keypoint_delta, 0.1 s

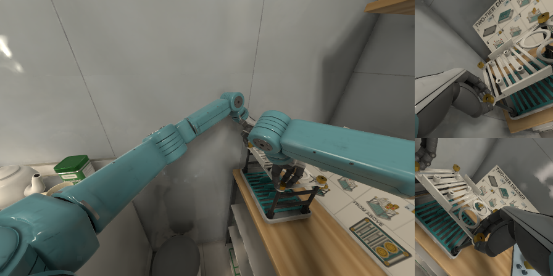R 226 323 297, 1 100 0, 96 0 27, 16, tips 13 29 124, 24 59 125, 7 60 125. L 191 323 526, 0 100 1, -93 1 -37, 15, tips 13 -31 124, 24 -62 126, 5 -60 125. Base. Head 34 29. Camera 508, 0 49 87, 100 0 0

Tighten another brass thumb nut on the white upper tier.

R500500500513500505486500497t503508498i499496499m500496499 L501500499512500505485500494t499493498i499505499m500503499 B500500500
